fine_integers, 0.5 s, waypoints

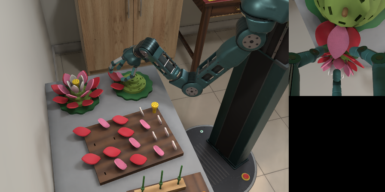R 418 -384 117, 53 -29 -80, 60 79 12, 58, tips 0 -38 153, 33 19 153, -31 18 152. Base. Camera 913 504 1057, -40 -55 -74, -83 56 3
41820,-38426,11654,8492,23474,-1204,5777,0,-3790,15278,3253,1878,15280,-3126,1805,15203,0,0,0

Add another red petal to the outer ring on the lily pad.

53182,-32166,16347,7231,23812,-463,6597,0,-4144,15273,3594,2086,15276,-3521,2075,15306,2,0,-5
